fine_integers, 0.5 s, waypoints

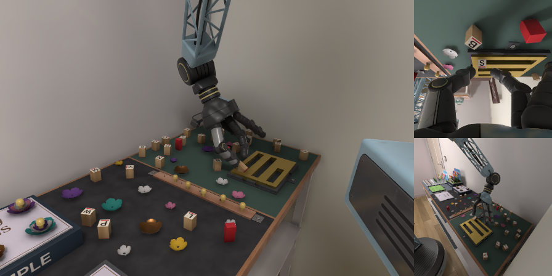R 616 329 61, -22 -52 -83, 88 -46 6, 31, tips 0 -28 176, 30 125 157, 0 26 178, -30 125 156. Base. Camera -102 374 394, 93 6 -37, 9 -99 6
61619,32877,6096,23310,13807,-6686,3135,0,-2830,17570,3034,12499,15650,0,2635,17773,-3034,12504,15645,0,0,0

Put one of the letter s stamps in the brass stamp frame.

61618,32828,4242,23324,13802,-6669,3151,0,-2845,17565,3034,12549,15690,0,2644,17767,-3034,12554,15687,-10,0,-7
